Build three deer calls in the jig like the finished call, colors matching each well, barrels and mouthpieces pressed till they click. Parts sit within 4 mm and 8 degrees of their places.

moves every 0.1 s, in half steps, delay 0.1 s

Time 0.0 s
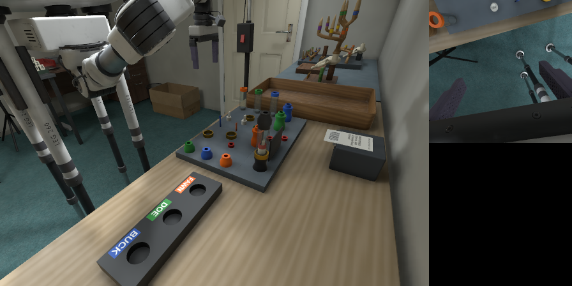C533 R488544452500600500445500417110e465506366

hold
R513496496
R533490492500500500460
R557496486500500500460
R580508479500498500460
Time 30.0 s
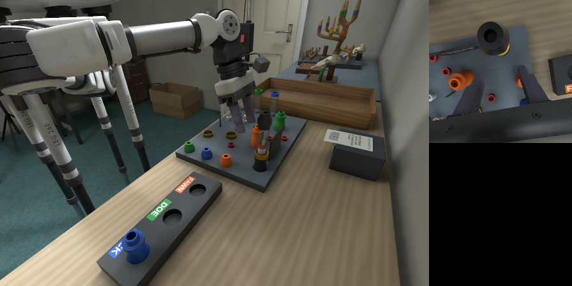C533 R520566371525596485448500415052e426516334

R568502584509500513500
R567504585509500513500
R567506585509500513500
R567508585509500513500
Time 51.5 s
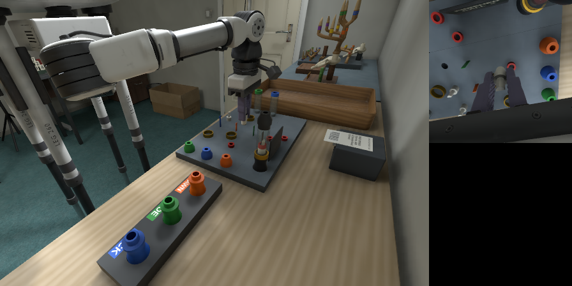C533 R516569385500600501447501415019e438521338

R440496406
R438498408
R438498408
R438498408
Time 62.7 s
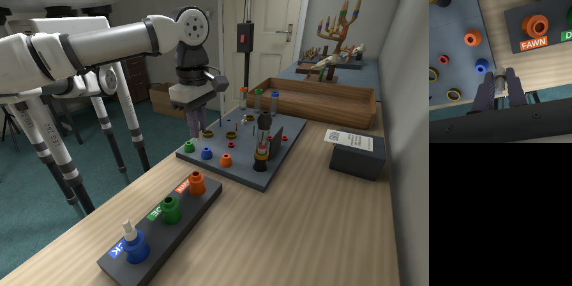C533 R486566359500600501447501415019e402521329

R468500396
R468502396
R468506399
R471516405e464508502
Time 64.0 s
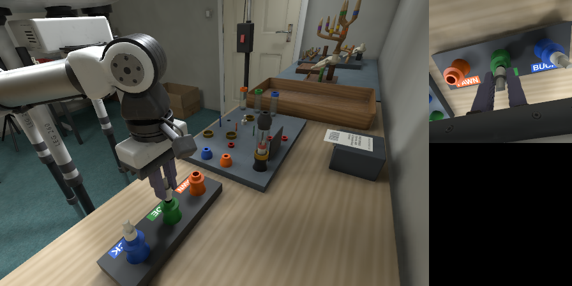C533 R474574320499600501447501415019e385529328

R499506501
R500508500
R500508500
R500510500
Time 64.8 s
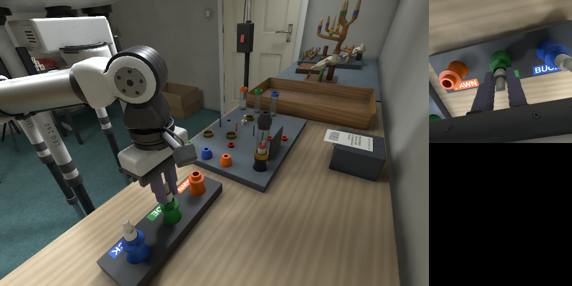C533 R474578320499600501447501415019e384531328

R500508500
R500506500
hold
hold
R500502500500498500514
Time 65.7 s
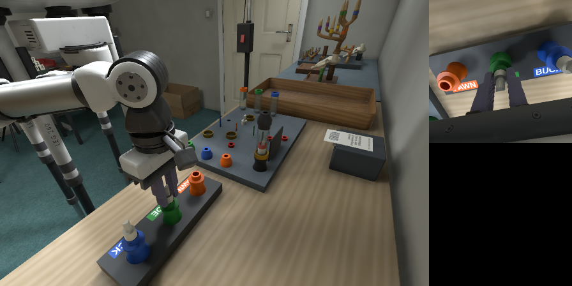C533 R474579320500600501448501415026e384532328

hold
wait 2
R500472500
R500444503500502500500
R504436510500504500500
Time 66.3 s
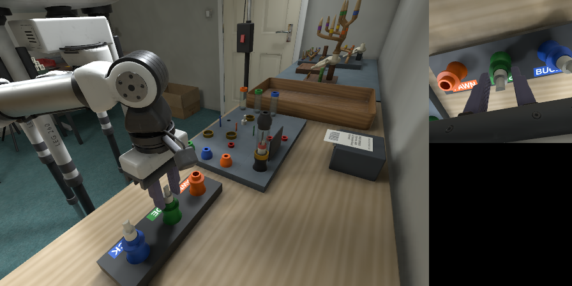C533 R474578320499600501448501415033e384531328

R512446522500506500500
R526464549500514500500
R536480575500522500500
R542492591500526500500
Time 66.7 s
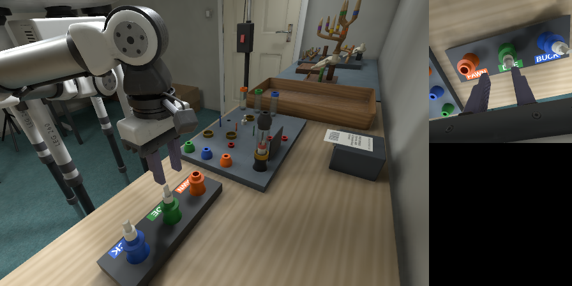C533 R477566326500600501443501418033e387525328

R546498596500528500500
R548504597500528500500
R548506597500528500500
R546508599500528500500
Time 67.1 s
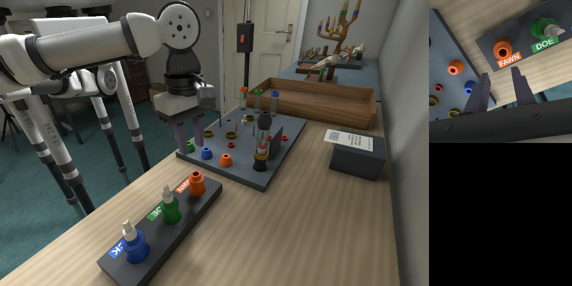C533 R486565346500600501428500431033e397520329

R545510597500528500500
R546510596501528499500
R546510596501528499500
R546510596500530500500
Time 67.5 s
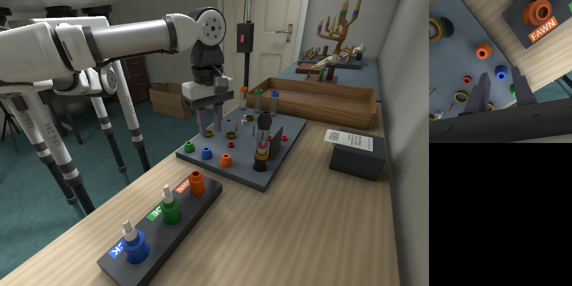C533 R495567367500600500415500447033e412516331

R548510597500530500500
R548510597501528499500e584498527
R546512596501528499500e588514528
R546514596500528500500e586510535
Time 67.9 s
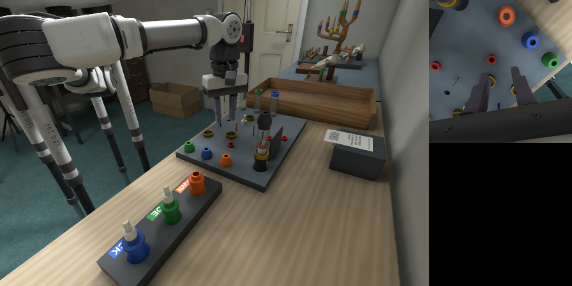C533 R505570388500600500406500467033e430513337

R546514596499528499500e585500547
R546516596499528499500e580494552
R545518594501528499500
R541526590501526499500
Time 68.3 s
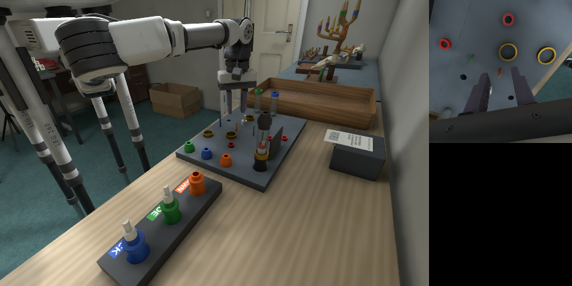C533 R515573409500600500401500487033e448514346

R537532580500524500500
R527536557500516500500
R516536529501508499500
R507522510
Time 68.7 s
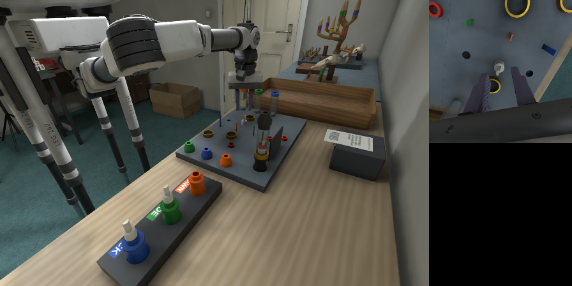C533 R522579426499600500400499504033e462515358

hold
hold
R499500499
R499506499
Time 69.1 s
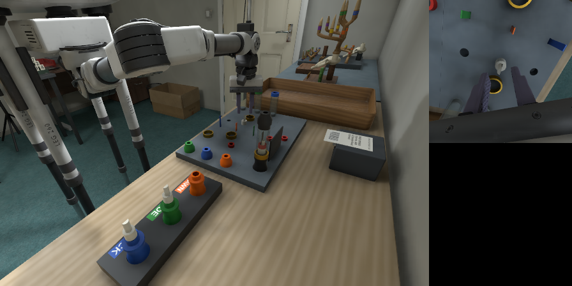C533 R523582427500600501400500505033e463517358

R499526499
R499546499
R500552500
R500544500
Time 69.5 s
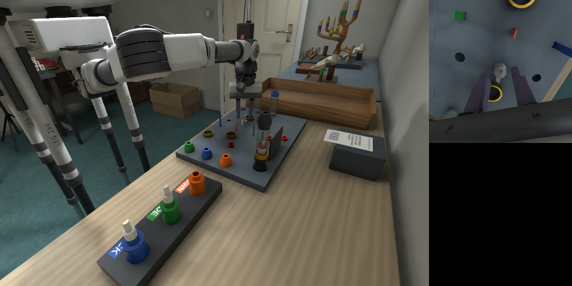C533 R522589427500600501400500505033e463519357

R500526500
hold
hold
R500500500499500501483
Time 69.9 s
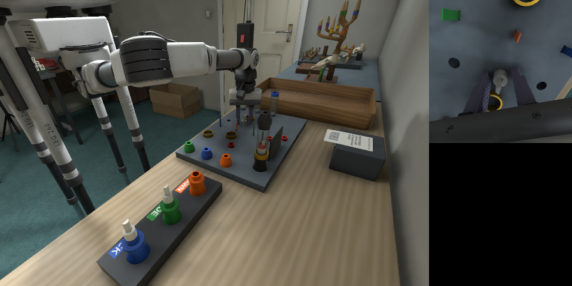C533 R522593427500600501400500505033e464522357

R500502500
hold
hold
hold
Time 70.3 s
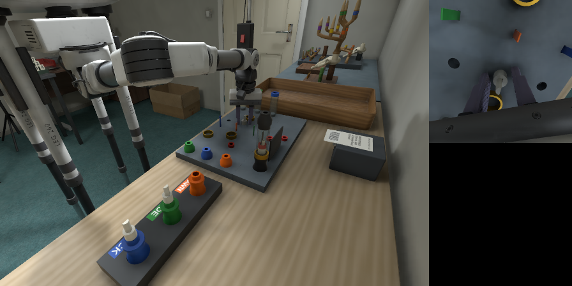C533 R522594427499600500400499505027e465522358

hold
R500500500500500500495
R500500500500500500495
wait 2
R500474500
R497446497
R490432480
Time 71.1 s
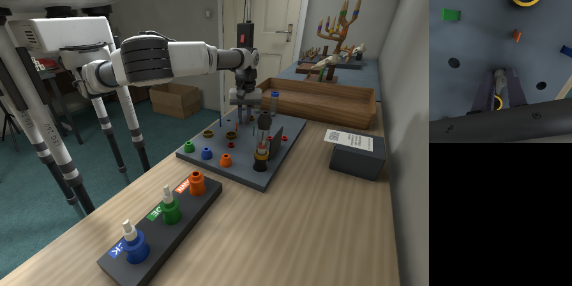C533 R522592427499600500400499505018e464521358

R481434458
R472444436
R464456419
R461468409500498500500
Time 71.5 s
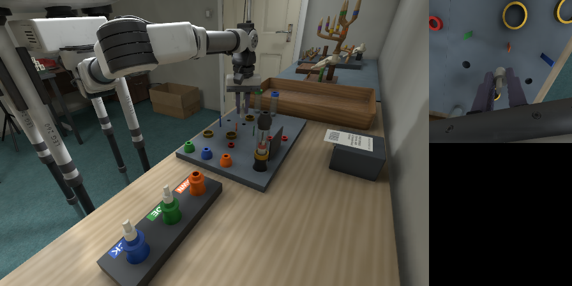C533 R519578419500600500400500505018e456514352

R459476407
R459482407
R458486406
R457490404
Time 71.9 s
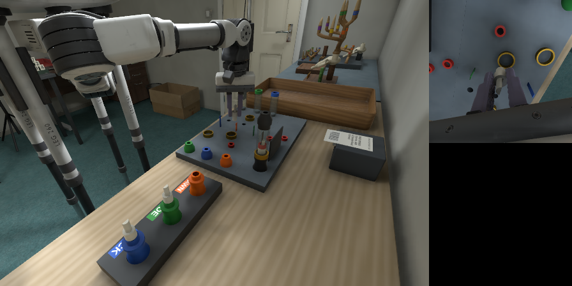C533 R511572399500600500400500504018e439513341

R459490405500498500500
R459490405
R459490405
R458492406
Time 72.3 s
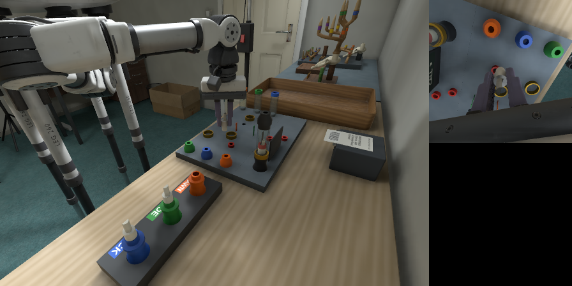C533 R502570378500600501400500503018e422514334

R458494406500498503500
R459496405
R459498405
R462506410500500500500
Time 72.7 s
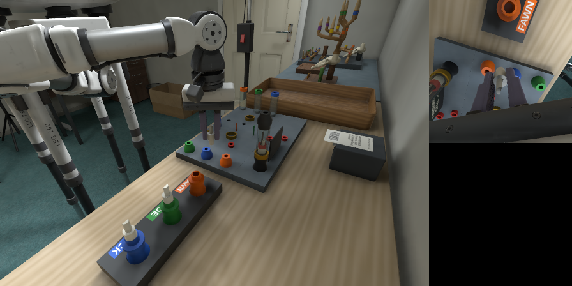C533 R494569357499600501400499502018e407517330

R464514422
R474524445
R486530470
R496522487
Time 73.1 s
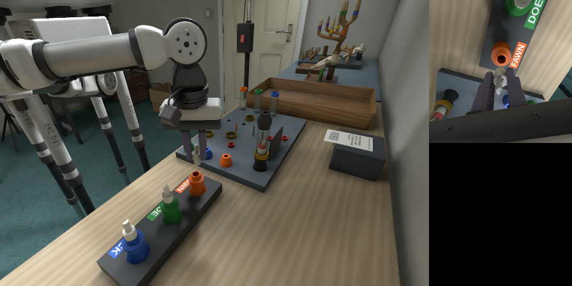C533 R486571341500600501400500502018e396521329

R500508497500498500500
hold
hold
R500500500499506501500
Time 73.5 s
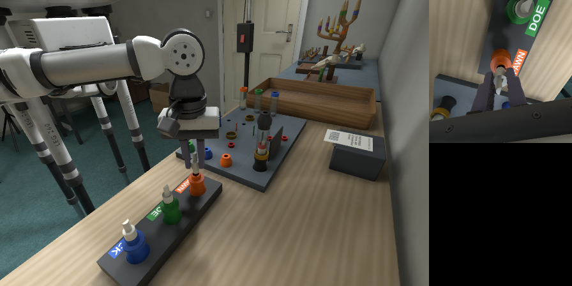C533 R486574339500600501400500501018e396522328

R500500500497508500500
R500500500497506500500
hold
hold
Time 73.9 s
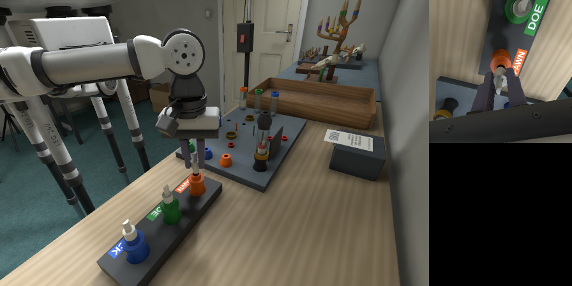C533 R486574339499600500400499505018e396521328

hold
R499502501
R497506500
R499508499
R499510499
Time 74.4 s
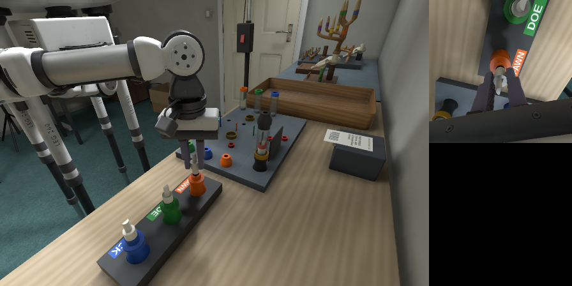C533 R486575339499600499400499505018e396522328

R500510500
R500512500
R500512500
R500512500
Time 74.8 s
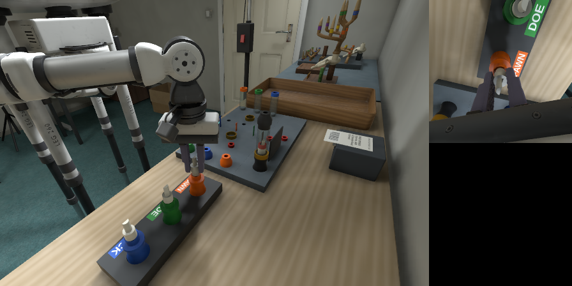C533 R486577339499600499400499505018e395523328

R500510500
R500508500
R500506500
R500504500
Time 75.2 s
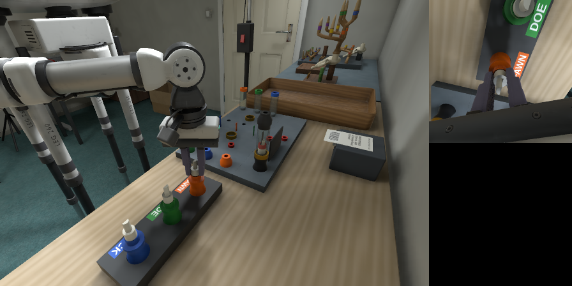C533 R486579339499600500400499505018e395524328

hold
hold
R500502500500500500514
hold
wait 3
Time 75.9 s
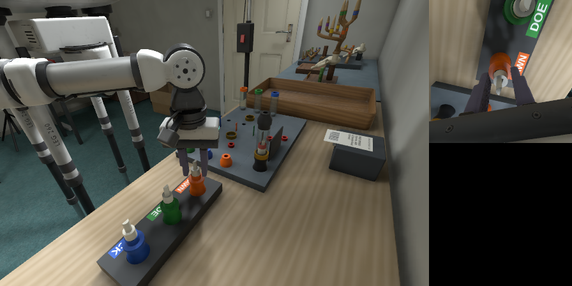C533 R486580339499600500400499505032e395524328

hold
R500470500
R500442503500502500500
R502434511500508500500
R506444524500518500489
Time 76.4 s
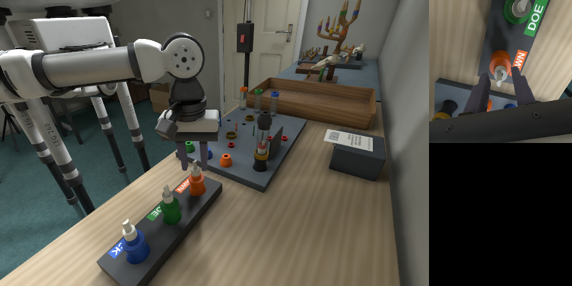C533 R486574339499600500400500506032e395521329

R510464550500536500500
R515480576500552500500e523456514
R517494590500562500500e532474509
R518500594500568500500e540494502
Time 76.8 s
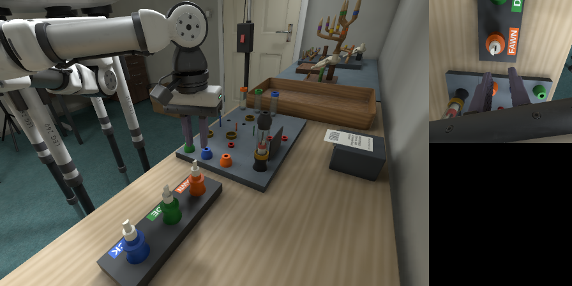C533 R488565349499600500405500530022e399513331

R518506594501568499500e545494505
R518508594501568499500e549502504
R518508594501568499500e558502507
R518510594500568500500e565510506
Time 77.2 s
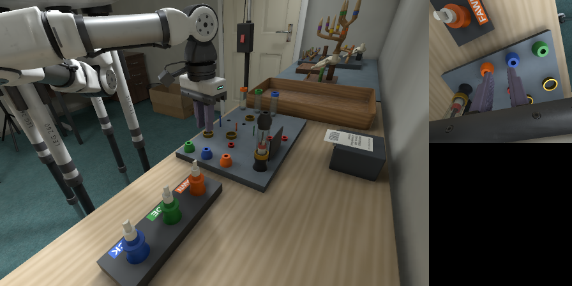C533 R491566370500600500431500572021e408512332

R518512594500568500500e566504510
R518512594501570499500e569510513
R519512593501570499500e571504519
R519512593500568500500e577510522
